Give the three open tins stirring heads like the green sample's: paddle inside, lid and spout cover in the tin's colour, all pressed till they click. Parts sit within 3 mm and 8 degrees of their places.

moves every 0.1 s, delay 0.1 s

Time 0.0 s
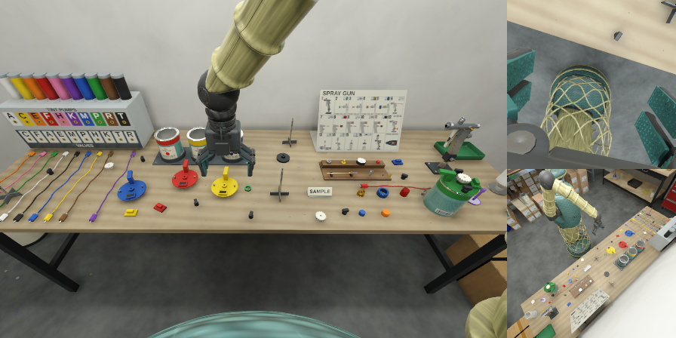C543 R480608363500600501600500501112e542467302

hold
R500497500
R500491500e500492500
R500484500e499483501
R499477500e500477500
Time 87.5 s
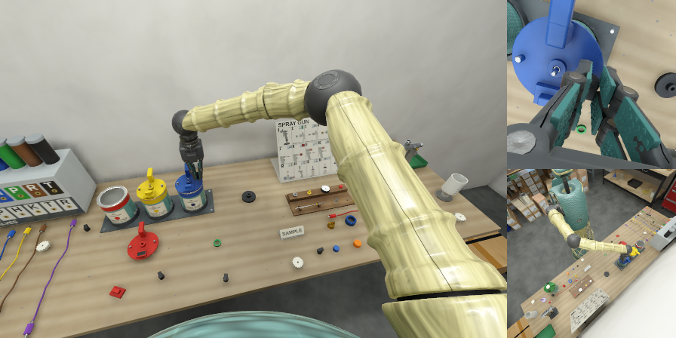C543 R441659413500600500597500523011e540556363

R500505500
R500506500
R500506500
R500506499
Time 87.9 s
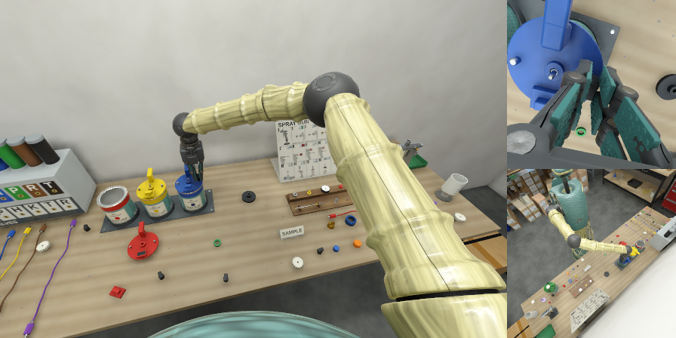C543 R441661413500600500597500523011e540557363

R500505499
R500506499
R500509500499499500500
R500511500e500511502
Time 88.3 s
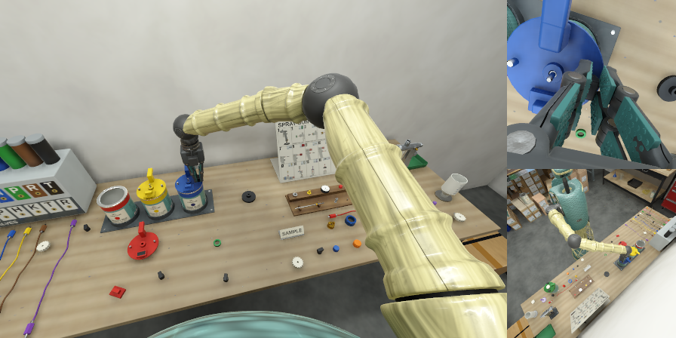C543 R441662413500600501597500523011e539558363

R499513499
R500516499
R500518499
R499520499
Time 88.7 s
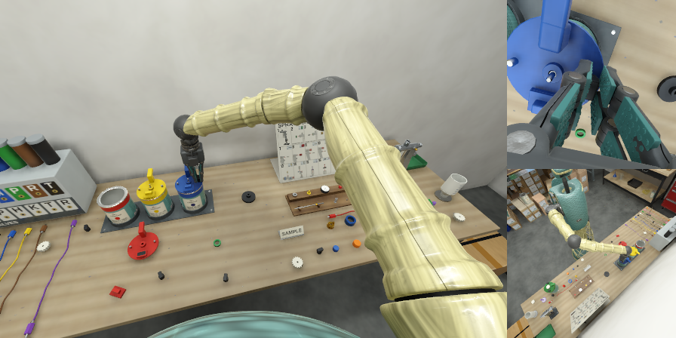C543 R441663414500600500597500523011e539559364

R499522499
R499502502500500500500
R499502501
hold
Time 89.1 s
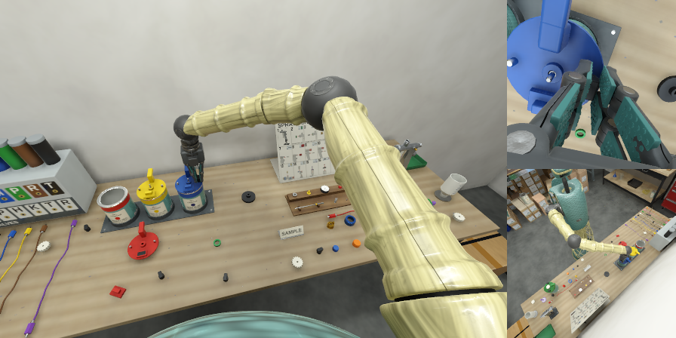C543 R441663414500600500597500523011e539559364

hold
hold
hold
R499501501
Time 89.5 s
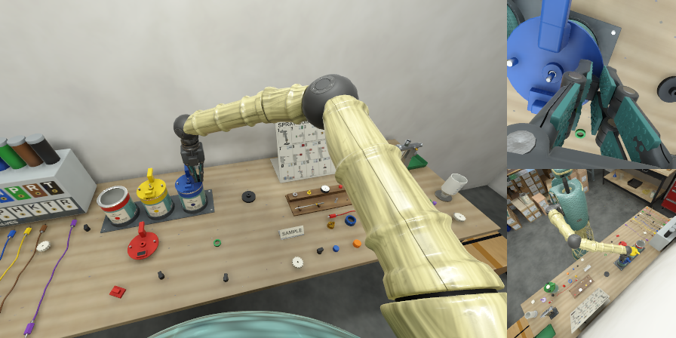C543 R441663414500600500597500523011e539558363

hold
R500501500
hold
R500500500
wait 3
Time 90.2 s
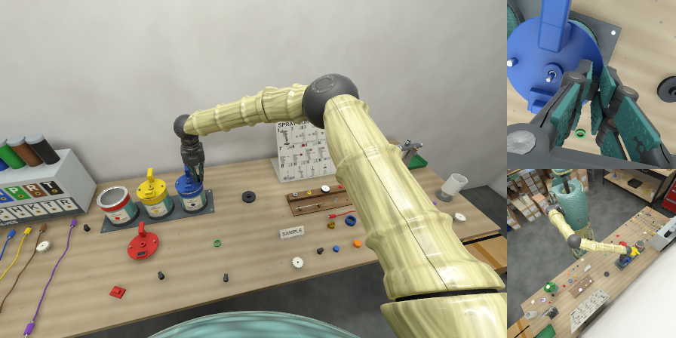C543 R441663413500600500597500523011e540558363

hold
R500500500500500500510
R500500500500500500505
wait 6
R500500500
hold
hold
R500491499500501499500
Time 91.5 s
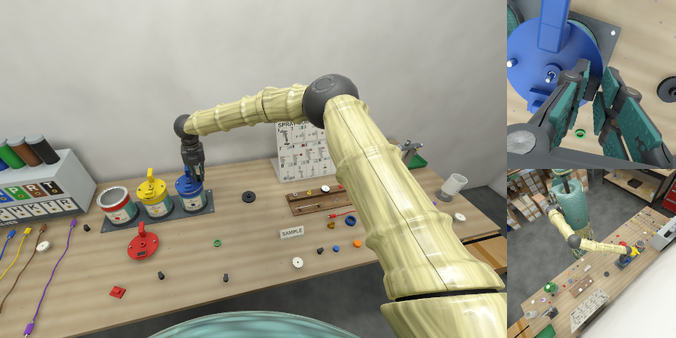C543 R441663413500600500597500523016e540558363

R503482497500501499520
R512479493500503500500
R525483487500506500500e528480498
R538489481500510500500e540479497
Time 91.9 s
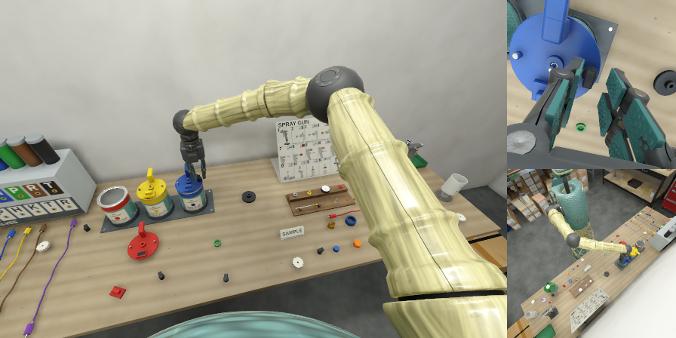C543 R443657412500600500598499521036e543553362

R548494476500512500500e547477495
R552497473499514500500e549475492
R553498471499515500500e548477490
R554499472499515500500e547478488
